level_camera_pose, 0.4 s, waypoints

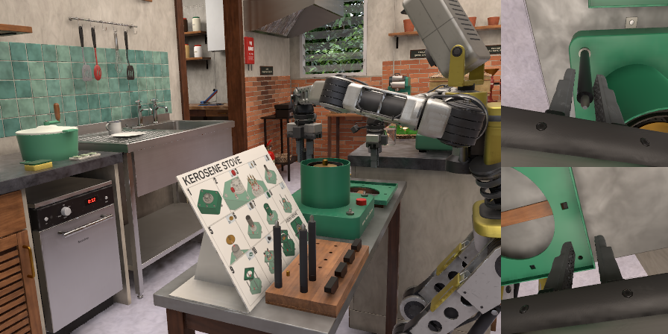R 468 339 1635, 0 100 0, 45 0 89, 26. L 172 270 1426, 0 100 0, 75 0 -66, 24. Base. Camera 1207, -1 20 98, 100 4 0
R617585659500600500545500589026 L543568607500600500575500434024 B500500500

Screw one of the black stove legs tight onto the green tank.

L543568607500600500591500459003
